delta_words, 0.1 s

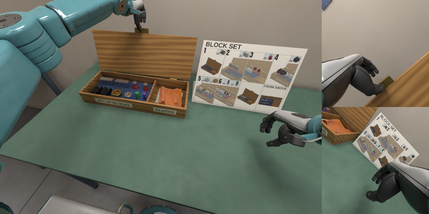R 342 361 201, 0 100 0, 21 0 98, 34, tips 15 22 124, 21 71 125, 4 72 125. L -91 178 689, 11 87 49, -19 50 -85, 36, tips 15 -21 124, 21 -72 125, 4 -72 125. Base. Head 12 48. Camera 490, 0 74 67, 100 0 0

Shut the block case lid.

R right 0 open 1t500500500i500500500m500500501 L left 1 down 6 near 1t500500500i500500500m500500500 B500500500
